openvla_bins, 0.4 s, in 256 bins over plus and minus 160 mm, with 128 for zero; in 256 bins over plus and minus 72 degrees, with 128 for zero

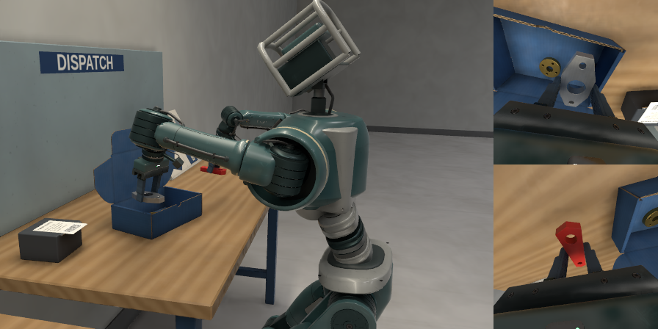R -122 14 1594, -33 86 38, -50 18 -85, 30. L -306 94 1350, -20 92 32, -50 19 -85, 54. Base. Camera 515, 2 -97 -23

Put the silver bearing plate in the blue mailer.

128 128 128 128 128 128 0 124 178 142 128 128 128 103 128 128 128
